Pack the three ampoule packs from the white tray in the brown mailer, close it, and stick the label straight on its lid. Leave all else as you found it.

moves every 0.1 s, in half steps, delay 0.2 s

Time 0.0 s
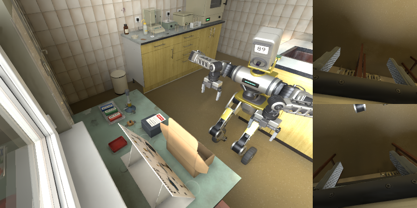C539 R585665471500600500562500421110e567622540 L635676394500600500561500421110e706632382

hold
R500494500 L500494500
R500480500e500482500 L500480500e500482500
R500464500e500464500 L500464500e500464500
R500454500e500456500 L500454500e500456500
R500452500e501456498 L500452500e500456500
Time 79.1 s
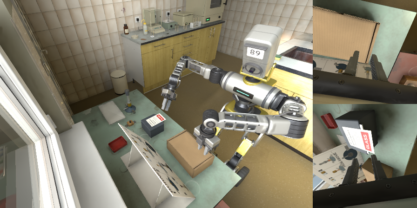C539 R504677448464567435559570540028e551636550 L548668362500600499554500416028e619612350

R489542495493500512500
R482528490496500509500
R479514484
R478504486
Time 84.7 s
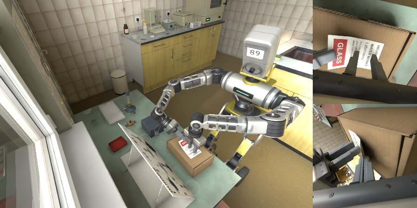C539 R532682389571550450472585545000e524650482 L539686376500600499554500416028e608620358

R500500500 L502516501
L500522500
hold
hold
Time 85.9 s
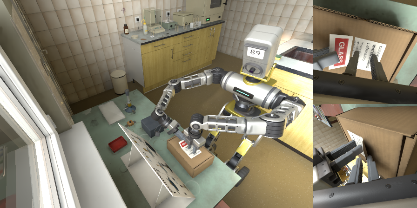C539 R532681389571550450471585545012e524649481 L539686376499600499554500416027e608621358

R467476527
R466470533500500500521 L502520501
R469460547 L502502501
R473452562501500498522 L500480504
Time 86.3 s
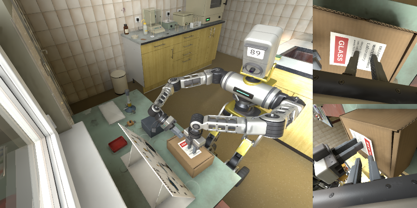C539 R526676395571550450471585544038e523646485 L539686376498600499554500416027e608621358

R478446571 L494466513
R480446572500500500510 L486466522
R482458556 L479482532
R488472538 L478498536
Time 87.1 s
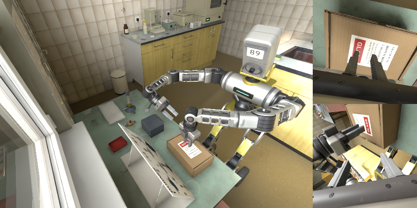C539 R518660415571550450472585545070e523640500 L534684384500600499554500416028e603621365

L502520501e497502501
L500522500
hold
hold
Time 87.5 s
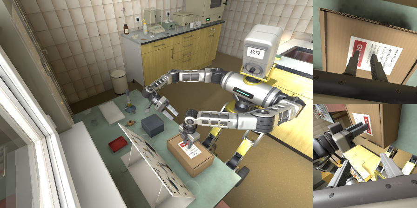C539 R519660415571550450472585545070e523640500 L534686385499600499554500416027e603622365

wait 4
R494502498
hold
hold
hold
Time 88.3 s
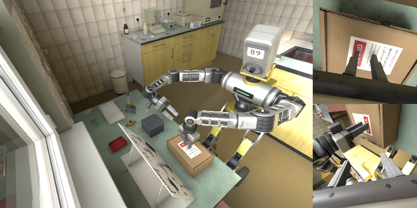C539 R518660415571550450472585545070e522640500 L534686384499600499554500416027e603621365

L502502501
L504478502501502498510
L511454505
L523440508500500500529
L545442513
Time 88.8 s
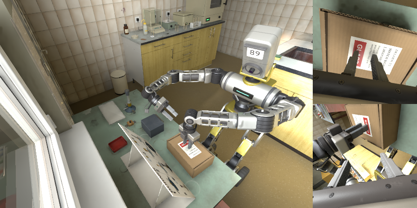C539 R518661415571550450472585545070e522640500 L534685385499600499554500416038e603620365

L563444521501500498530
L571444522
L569446521500500500515
L557458518
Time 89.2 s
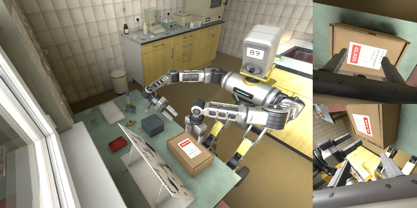C539 R518660415571550450472585545070e522640500 L545670388499600499553500415096e612609359

L540472513e526472491
L521486507
hold
hold
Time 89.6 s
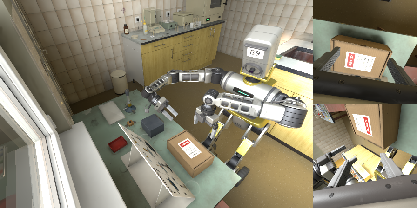C539 R518660415571550450472585545070e522640500 L555662392499600499553500415110e618603356

hold
hold
hold
hold
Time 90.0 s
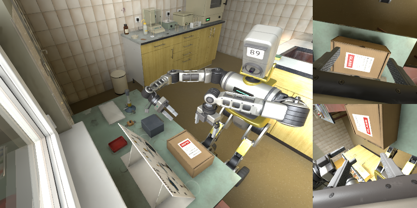C539 R518660415571550450472585545070e522640500 L556662392499600499554500416110e619603356

hold
hold
hold
hold
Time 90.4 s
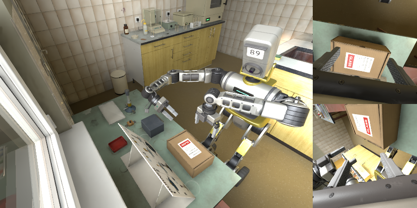C539 R518660415571550450472585545070e522640500 L556662392499600499553500416110e619603356

hold
hold
hold
hold
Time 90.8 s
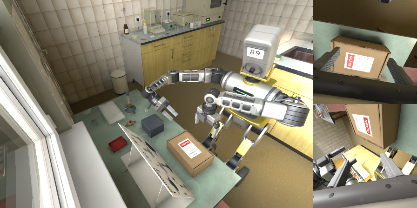C539 R518660415571550450472585545070e522640500 L556662392499600499553500416110e619603356

done
